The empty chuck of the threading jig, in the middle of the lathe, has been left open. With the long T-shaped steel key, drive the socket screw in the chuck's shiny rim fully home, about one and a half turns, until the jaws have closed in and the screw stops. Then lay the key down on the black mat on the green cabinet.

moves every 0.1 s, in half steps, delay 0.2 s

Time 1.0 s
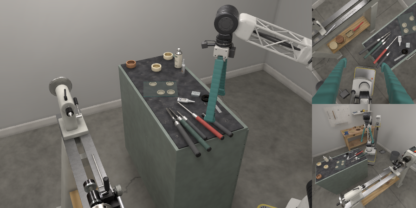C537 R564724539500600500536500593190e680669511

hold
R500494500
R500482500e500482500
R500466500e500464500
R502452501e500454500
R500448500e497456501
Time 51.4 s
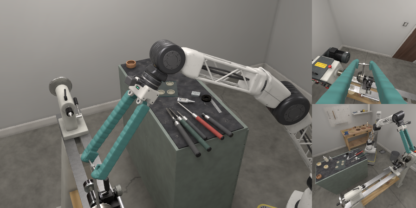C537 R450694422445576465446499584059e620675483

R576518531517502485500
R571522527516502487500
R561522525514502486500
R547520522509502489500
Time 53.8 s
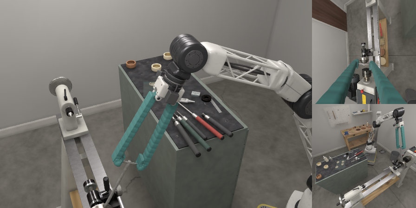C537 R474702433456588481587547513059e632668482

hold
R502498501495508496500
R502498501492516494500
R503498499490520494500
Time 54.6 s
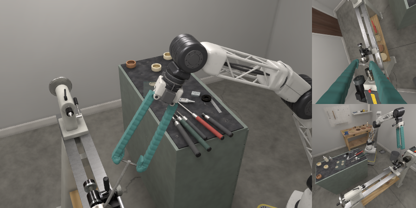C537 R474701433456588481590543492059e631669482

R504498502488520493500
R504498500488522493500
R503498499490522494500
R503498499490520494500
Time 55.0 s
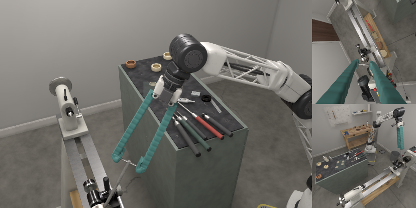C537 R474701433456588481589539475059e631668482

R502498501490520494500
R502498501488520493500
R502498501488520493500
R504498500490522494500
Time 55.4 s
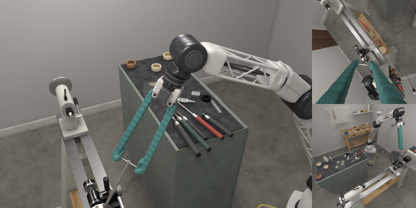C537 R474701433456588481585534459059e631669482

R504498500490522494500
R503498499489520495500
R502498501487520495500
R502498501487520495500
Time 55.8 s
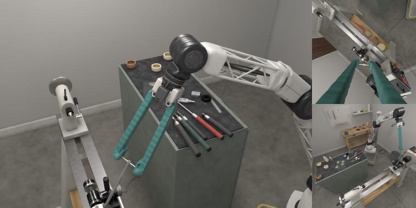C537 R475701433456588482578527444059e631669482

R503498499488520493500
R500500500504496502500
hold
hold
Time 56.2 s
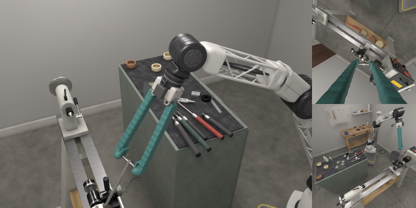C537 R475701433457588480572521434059e631669482

hold
R502498501
R502496501
R504494502
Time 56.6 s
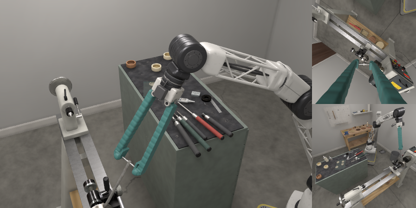C537 R475702433456588481575524438059e631669482

R505490504
R507486505
R509480504
R511474505
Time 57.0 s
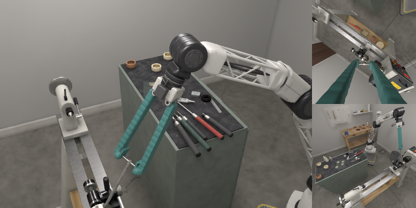C537 R475700433456588481575524438059e631669482

R517468507
R520462508
R523454514
R528448527502498501500
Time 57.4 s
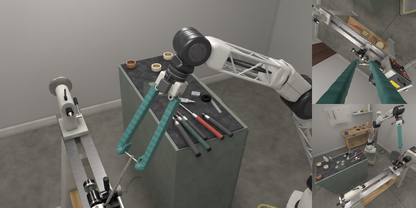C537 R478695434456588481575524438059e631669482

R532450548504496502500
R533464578508494501500
R529482603513490501500
R525492612514490502500
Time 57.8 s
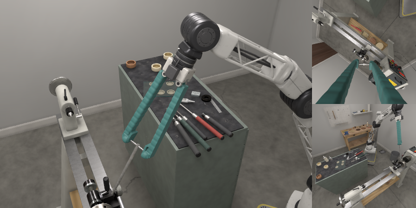C537 R484685442456588482576526440059e633667486

R523498613514490502500
R521502612516490502500
R521504612517490501500
R524504611517490501500
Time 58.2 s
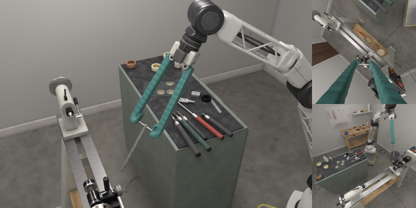C537 R489684465456589486580532449059e642662495

R521506612517490501500
R519506612517490501500
R519506612517490501500
R519508612517490501500
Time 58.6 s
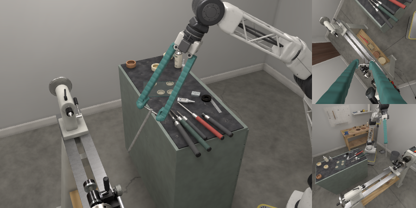C537 R494685489456590492584537460059e649659502

R519508612517490501500
R520508610517490501500
R520510610516490498500
R519508612516490498500
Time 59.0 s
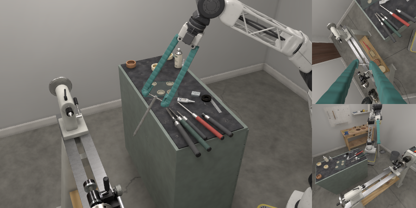C537 R497687512457590497587541471059e655657508

R516510613518488499500
R517510611518488499500
R517508611518490499500
R517510611516490498500
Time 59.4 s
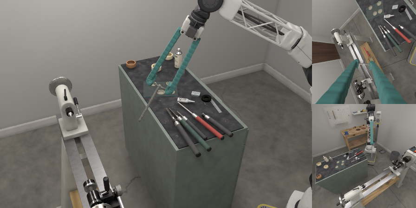C537 R501690536457590503589542484059e657657514

R519510612516490498500
R518512613518490499500
R517510611518490499500
R517510611519490497500
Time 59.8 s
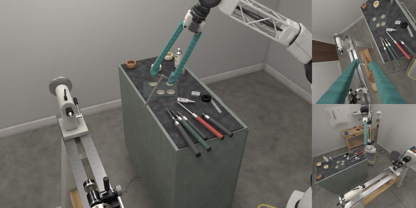C537 R505692559458590508591542496059e659656520

R517512611517490496500
R517512611517490496500
R517510611517490496500
R515512610517490496500
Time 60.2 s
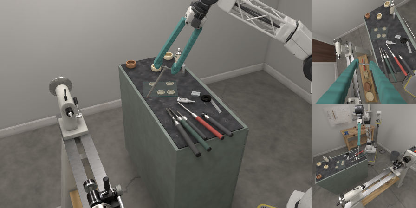C537 R509695583459590514591540508059e659657525

R515512612517490496500
R517512611517490496500
R517512611517490496500
R517512611517490496500
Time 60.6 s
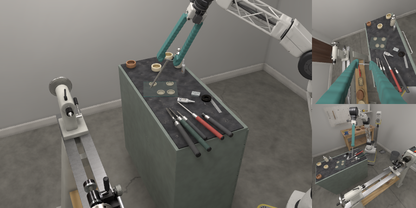C537 R512698606460590520591536520059e657659533

R517514611517490496500
R517514611515490495500
R517512611516490493500
R515516610516490493500
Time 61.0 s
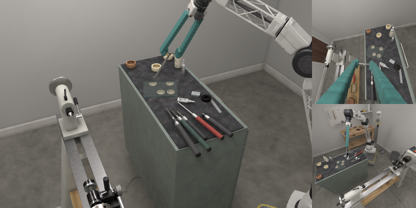C537 R516701630461588526590531531059e656661541

R515516610518490494500
R517516611517490496500
R517518611515492495500
R517518611514492493500
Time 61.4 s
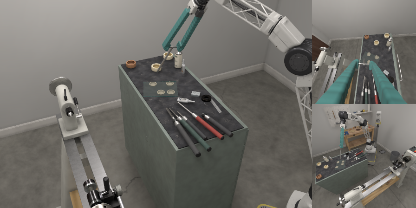C537 R520704653463587531588523541059e652665550

R516518608514490493500
R515522610516490493500
R518522609516490493500
R518524609514492493500
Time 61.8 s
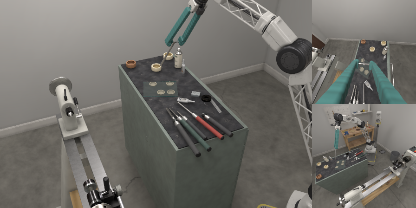C537 R523708677464587535586515549059e648670562

R516528608511492494500
R515534606511492494500
R515540599511492494500
R511550584507494492500
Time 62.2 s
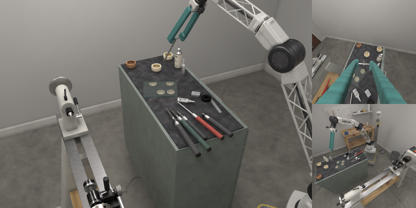C537 R527714700466586539582507556059e644678576

R509558567503498493500
R505566545498500495500
R506560533497500497500
R505552526497500497500
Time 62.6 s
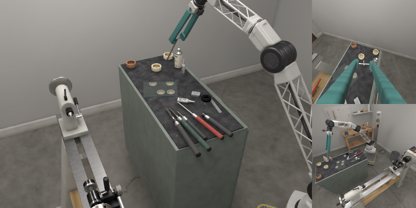C537 R530726716469586540580501560059e640685586

R504542521
R502534516499500497500
R503522510
R500510504
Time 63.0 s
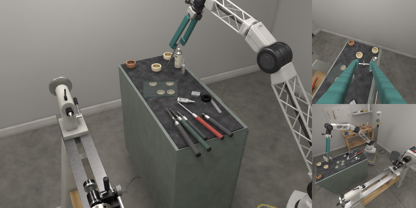C537 R531737722471588538580501560059e639688589

hold
hold
hold
hold
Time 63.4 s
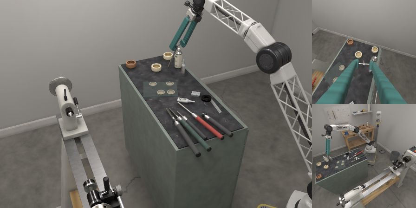C537 R531739723471588538580500560059e639688590

hold
hold
R499498497
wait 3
R500500500
R500506500
R500510500
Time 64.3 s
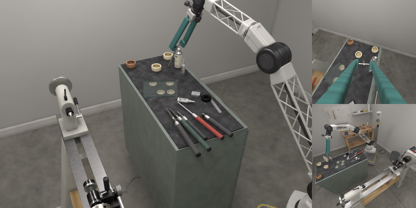C537 R530739722471588538580500560059e639688590

R501510498
R501510498
R500510500
R500510500
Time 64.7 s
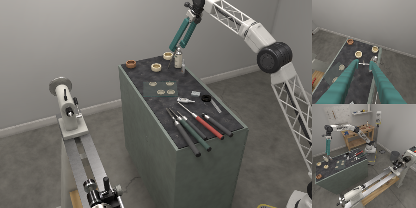C537 R531741722471588538580500560059e640687589

R500510500
R501510498
R500510500
R500508500
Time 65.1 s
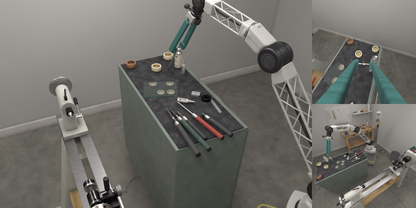C537 R530744722471588538580500560059e640686588

R500510500
R500498500
R500498500
hold
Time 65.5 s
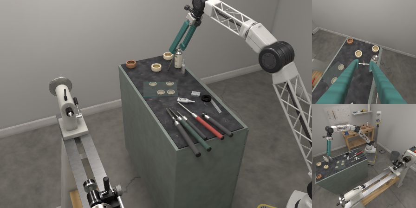C537 R531745722471588538580501560059e641686587

hold
hold
hold
R507502488498500499500
R516508476495500496500
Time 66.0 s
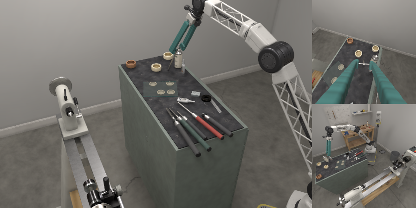C537 R530745722471588538580500560059e641686588

R525516465493500495500
R533524455490500494500
R542534446487500490500
R547542439486500488500
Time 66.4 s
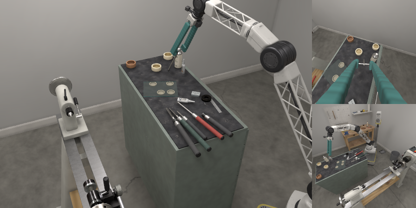C537 R534747717473590535580501560059e644682583

R547550437486500488500
R544558440484500487500
R540564445484500487500
R536572450482500486500
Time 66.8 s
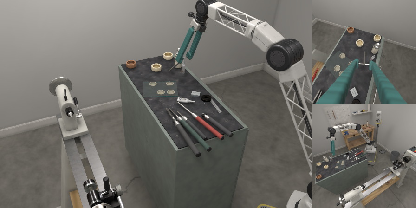C537 R544757705479594528580500560059e649677578

R533574455483500489500
R529578460483500489500
R525574465483500489500
R518570473486500488500
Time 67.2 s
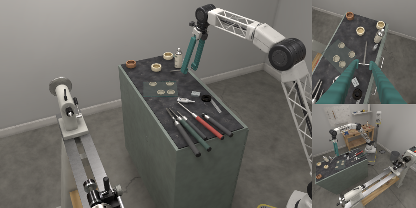C537 R551772694486598517580501560059e648677578

R515562480489500491500
R511554485490500492500
R508544490492500494500
R503538493492500494500
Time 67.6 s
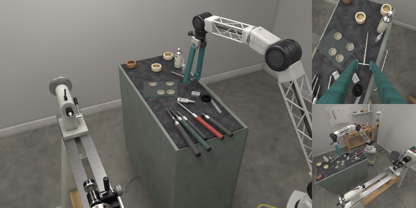C537 R555787689493599509580501560059e645681582

R504524495
R502514496
R501506498
hold
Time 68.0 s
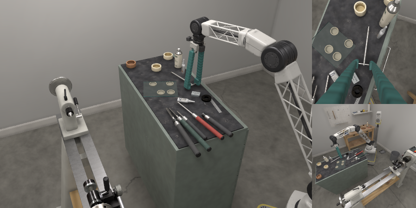C537 R556794688496600504580501560059e643683585

R500502500498500499500
hold
hold
hold
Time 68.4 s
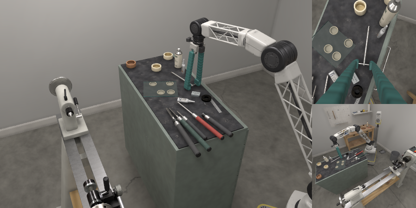C537 R556794688497600504580500560059e642684585

R500498500500500500500
hold
hold
hold
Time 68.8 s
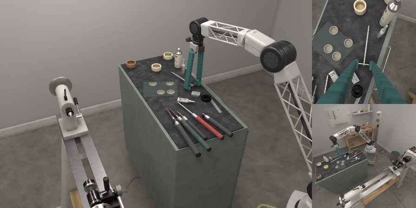C537 R556794688497600504580500560059e642684586

hold
R500500500500500500519
hold
hold
hold
